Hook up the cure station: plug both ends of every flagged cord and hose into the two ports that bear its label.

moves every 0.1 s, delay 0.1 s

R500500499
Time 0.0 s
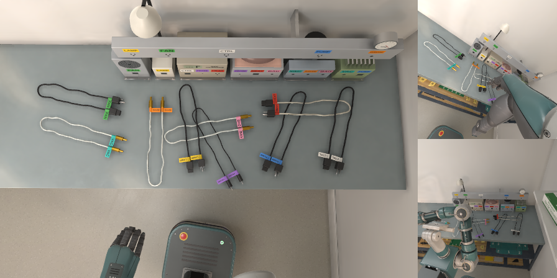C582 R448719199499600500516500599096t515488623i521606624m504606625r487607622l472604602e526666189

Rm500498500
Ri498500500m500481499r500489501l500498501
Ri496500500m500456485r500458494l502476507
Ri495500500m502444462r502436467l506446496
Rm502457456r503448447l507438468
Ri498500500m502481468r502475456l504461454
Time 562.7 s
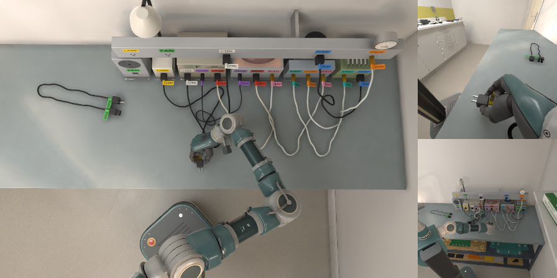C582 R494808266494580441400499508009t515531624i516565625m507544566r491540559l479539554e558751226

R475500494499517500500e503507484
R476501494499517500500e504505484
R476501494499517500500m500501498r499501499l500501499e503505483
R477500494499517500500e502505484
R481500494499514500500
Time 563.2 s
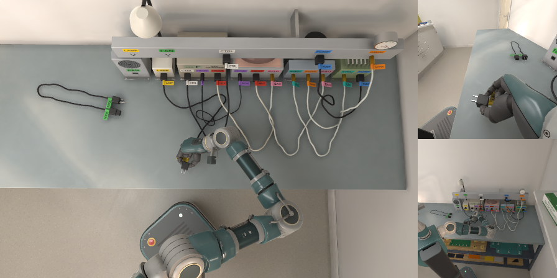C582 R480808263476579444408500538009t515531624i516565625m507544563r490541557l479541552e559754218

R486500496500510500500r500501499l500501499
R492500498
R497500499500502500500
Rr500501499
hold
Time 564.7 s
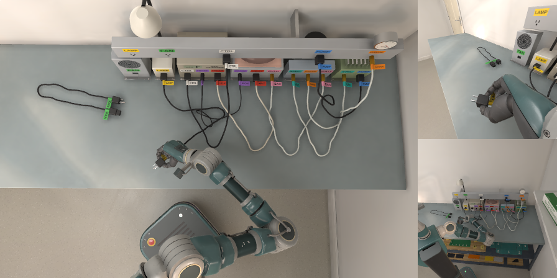C582 R459798265449579466444500583009t515531624i516565625m507545562r490543556l478542551e557763205

R477506502500519501500
R477510502500519500500
R477512503500519500500
R479509505500519500500
R482506507500519500500e464532485
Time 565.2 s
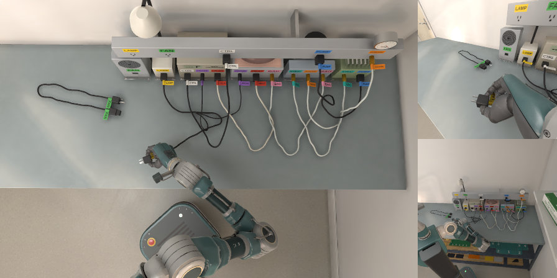C582 R447803267440578485476500597009t515531624i516565625m507545562r490543556l478542551e545779198

R485499509501519500500e465527490
R487493511501519500500
R488490512500519500500
R488490512500519500500
R487490511500518501500t506533485e460517503
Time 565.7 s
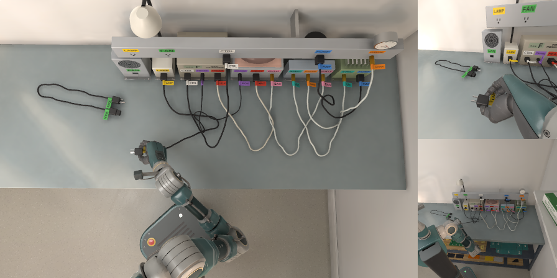C582 R439801274438578507511500599009t515531624i516565625m507545562r490543556l478542551e523795192

R487490511500518501500e468512511
R488490512500519500500e470509516
R487490512500519500500e469508519
R486489512501519501500e469506521
R487489512501519501500e469504524
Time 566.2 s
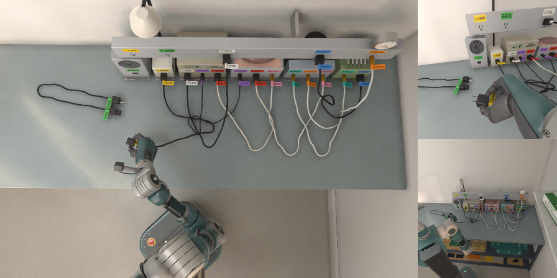C582 R432795282443577528544500590009t515531624i516565625m507545562r490543556l478542551e504802197

R489487513500518500500e470502527
R491486514500518500500e471499531
R496482516500518500500e476495538
R500478518500519500500e479492543
R502476520500519500500e474490538
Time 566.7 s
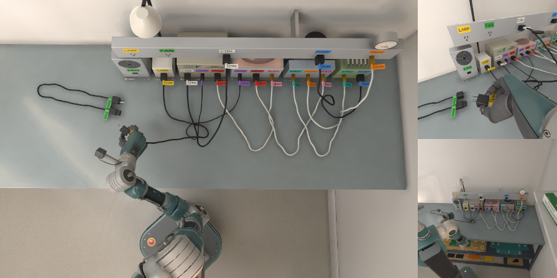C582 R428787291455576546572500570009t515531624i516565625m507545562r490543556l478542551e489802212

R503476520500518500500e467490529
R502476519500518500500e465489525
R502476519500519500500e466486525
R503476521500519500500e464483522
R503477523499518500500e459483515
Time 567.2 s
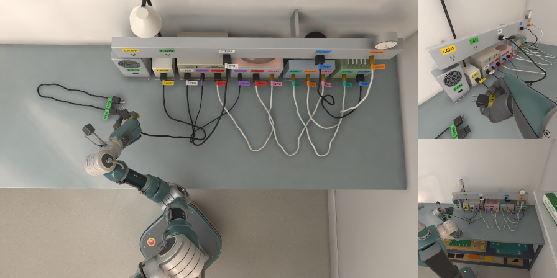C582 R431775303474576559592500540009t515531624i516565625m507545562r490543556l478542551e472796229

R504478525499518500500e455480512
R505479528498519499500e457476514
R507480532497518499500e462470520
R508482537496517500500e469466525
R508488542496515500500
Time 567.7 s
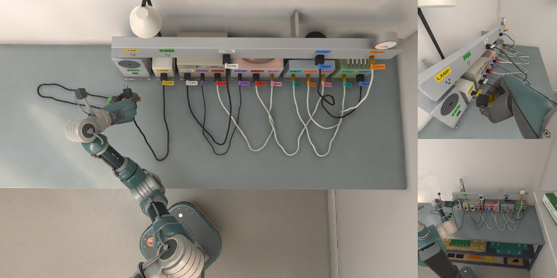C582 R434764320495579561600500508009t516531624i516565625m507545562r490543556l478542551e450784238

R506493544497512500500
R504499538499507501500
R502502528
R500503513
R500500503t504532486i505467485
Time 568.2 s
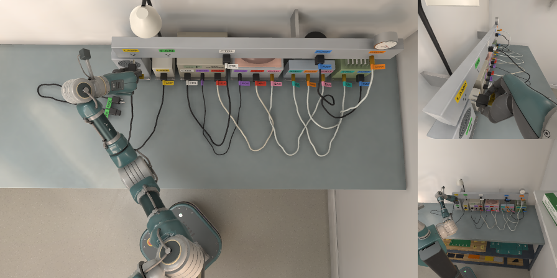C582 R437763340503582558600501492009t516531624i516565625m507545562r490543556l478542551e444768251

hold
hold
hold
hold
hold
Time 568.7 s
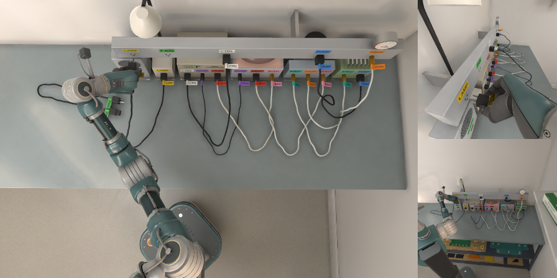C582 R437763340503581558600502493009t516531624i516565625m507545562r490543556l478542551e444768251

hold
hold
hold
hold
hold
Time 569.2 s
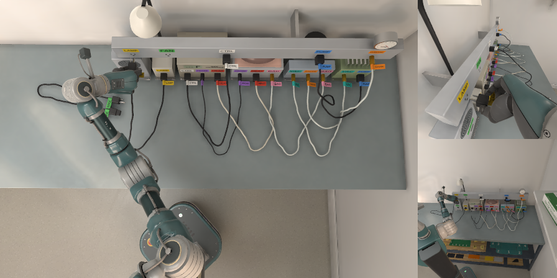C582 R437763340503581558600501493009t516531624i516565625m507545562r490543556l478542551e444768251

hold
hold
hold
hold
hold
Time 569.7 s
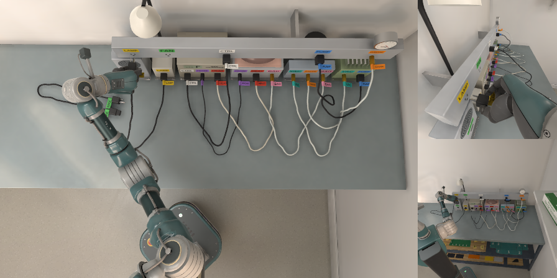C582 R437763340503581558600501493009t516531624i516565625m507545562r490543556l478542551e444768251

hold
hold
R500500502500500498500
R499502506500500497500
R499501506500500498500t502532486
R500500503500500499500
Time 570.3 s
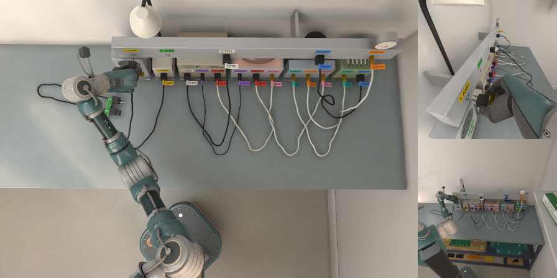C582 R437764341505581558600499493009t516531624i516565625m507545562r490543556l478542551e444767252

R500499501
R500499501
R500499501
R500499501499500500500
hold
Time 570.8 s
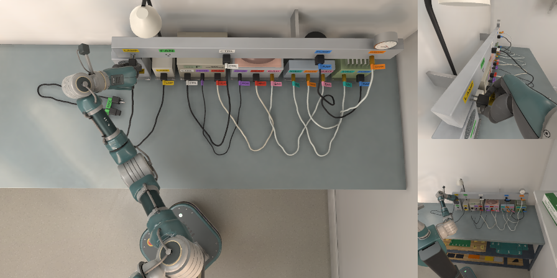C582 R437764344506581558600498493009t515531624i516565625m507545562r490543556l478542551e444765253

hold
hold
R500499496
R500499494501500500500
hold
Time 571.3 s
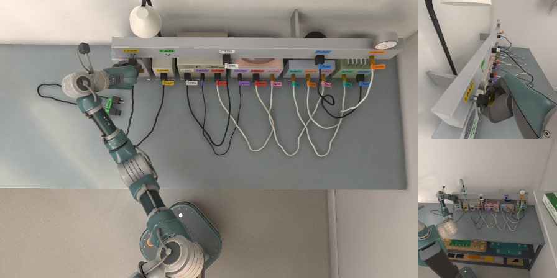C582 R437764343506582557600498493009t515531624i516565625m507545562r490543556l478542551e444765253

R499498497
R499498499
R500499500
R500499501
R500498501
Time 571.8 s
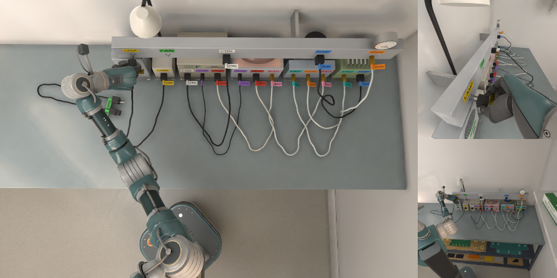C582 R436764343506581558600498493009t515531624i516565625m507545562r490543556l478542551e444766253

R500498500
R500499500499499500500
hold
R500499499500500500500
hold
Rt505532486
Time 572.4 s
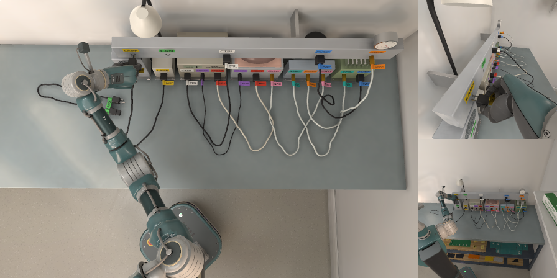C582 R437764344506582557600498493009t515531624i516565625m507545562r490543556l478542551e444765254

hold
R500499498
R500499496
R500500494501500500500
hold
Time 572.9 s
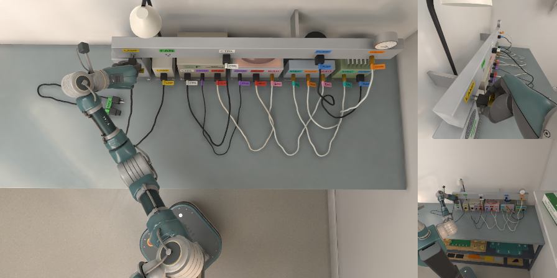C582 R437764344506582557600498493009t516531624i516565625m507545562r490543556l478542551e444765253

hold
hold
R500499500
R500499501
R500499501
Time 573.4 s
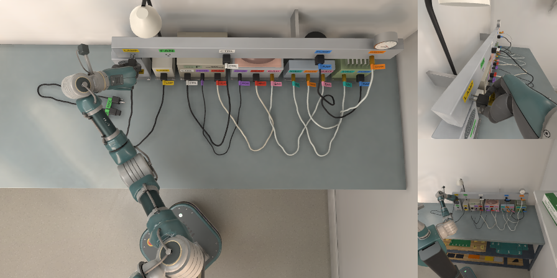C582 R436764343506581558600498493009t516531624i516565625m507545562r490543556l478542551e444766253

R500498500
hold
R500499499
hold
hold
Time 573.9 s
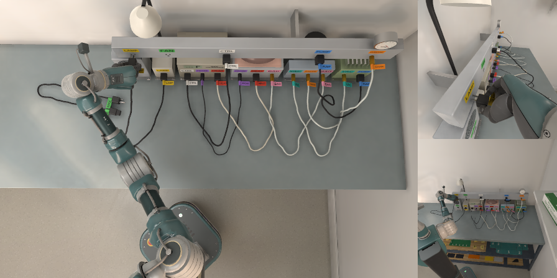C582 R436764344506581558600498493009t516531624i516565625m507545562r490543556l478542551e444765253

hold
hold
R501499499499499500500
R501498500498499500500t503532486
hold
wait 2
